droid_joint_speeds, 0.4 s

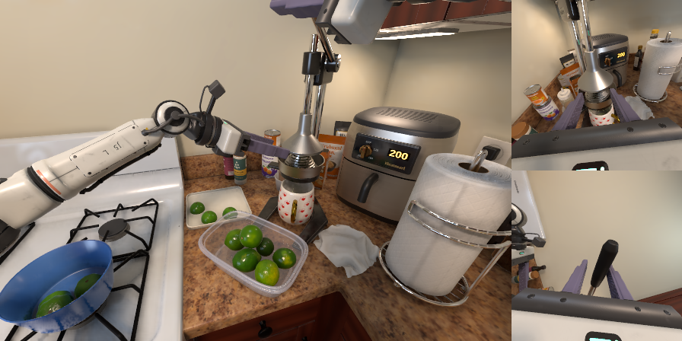R joints 101 36 -53 111 -136 62 -15, 554 -51 1470, 87 48 8, 12 -38 92, 45. L joints 86 24 -70 72 -75 43 -25, 660 -54 1172, 41 -82 -39, -89 -45 0, 64. Torso joints 382. Base. Head 0 29. Camera 160 -1 1378, 88 0 -48, 0 -100 0

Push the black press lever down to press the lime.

[-0.16, 0.23, -0.19, 0.43, -0.07, -0.09, -0.41, 0.65, 0.00, 0.00, 0.00, 0.00, 0.00, 0.00, 0.00, 0.50, 0.000, 0.000, 0.000, 0.000, 0.00, 0.00]
